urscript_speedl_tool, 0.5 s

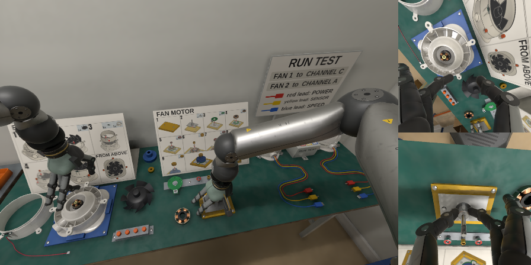R 67 620 287, -3 100 6, -95 -1 -31, 14, tips 0 -19 144, 23 79 145, 0 13 145, -23 84 143. L -399 499 307, 0 100 1, 34 -1 94, 43, tips 0 32 145, 23 -101 130, 0 -29 147, -23 -101 130. Base. Camera 658, 0 68 74, 100 0 0

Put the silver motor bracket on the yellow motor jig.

speedl(in_tool([0.000, 0.000, 0.004, 0.00, 0.00, 0.00]), a=5) # right
rq_move(217) # right
set_thumb([0.000, -0.051, 0.019]) # right
set_index([0.000, 0.004, -0.002]) # right
set_middle([0.000, 0.070, 0.037]) # right
set_ring([0.000, -0.002, 0.002]) # right
speedl(in_tool([0.000, 0.000, 0.000, 0.00, 0.00, 0.00]), a=5) # left
rq_move(168) # left
set_thumb([0.000, 0.000, 0.000]) # left
set_index([0.000, 0.000, 0.000]) # left
set_middle([0.000, 0.000, 0.000]) # left
set_ring([0.000, 0.000, 0.000]) # left
set_base([0.000, 0.000, 0.000])
